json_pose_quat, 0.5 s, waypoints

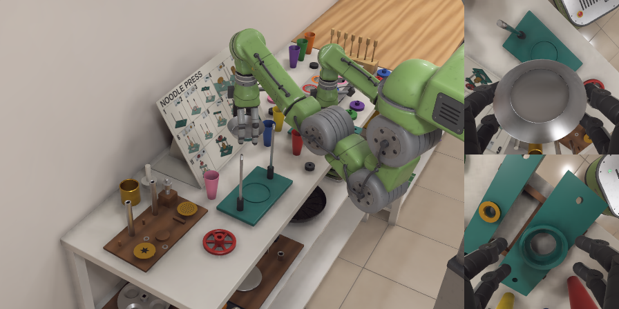R 617 -163 67, 0 0 -100, -85 53 0, 79, tips 18 -48 146, 18 48 147, -18 48 147, -18 -48 147. L 564 214 243, -3 2 -100, -86 52 4, 89, tips 18 57 147, 18 -49 147, -18 -47 147, -18 49 147. Base. Camera -477 1083 1216, 62 -49 -62, -61 -79 1
{"right": {"position": [0.617, -0.163, 0.067], "rotation": [0.000, -0.487, 0.873, 0.001], "gripper": 0.079, "thumb": [0.018, -0.048, 0.146], "index": [0.018, 0.048, 0.147], "middle": [-0.018, 0.048, 0.147], "ring": [-0.018, -0.048, 0.147]}, "left": {"position": [0.564, 0.214, 0.243], "rotation": [0.008, 0.491, -0.871, -0.017], "gripper": 0.089, "thumb": [0.018, 0.057, 0.147], "index": [0.018, -0.049, 0.147], "middle": [-0.018, -0.047, 0.147], "ring": [-0.018, 0.049, 0.147]}, "base": [0.000, 0.000, 0.000]}

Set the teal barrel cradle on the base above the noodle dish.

{"right": {"gripper": 0.080}, "left": {"position": [0.536, 0.191, 0.154], "rotation": [0.022, 0.488, -0.872, -0.015], "gripper": 0.085, "thumb": [0.018, 0.056, 0.147], "index": [0.018, -0.045, 0.147], "middle": [-0.018, -0.045, 0.147], "ring": [-0.018, 0.046, 0.147]}}
